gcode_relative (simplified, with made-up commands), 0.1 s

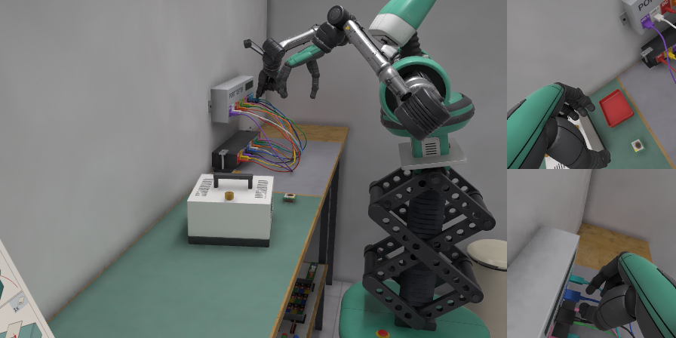R 583 -149 219, 38 -7 -92, -15 -99 1, 5, tips 15 32 124, 16 61 125, 6 44 75, -10 41 66, -22 39 60. L 373 332 308, 0 0 -100, -100 0 0, 61, tips 15 -9 125, 21 -85 126, 4 -85 125, -12 -86 122, -27 -87 110. Base. Camera 184 1730 538, 21 -93 -30, -98 -22 1

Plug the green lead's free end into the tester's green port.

T1 G91 G1 X0.2 Y-0.9 Z-5.3 A0.0 B0.0 C0.0 S4.8
T2 G91 G1 X0.0 Y0.0 Z0.0 A0.0 B0.0 C0.0 S60.7
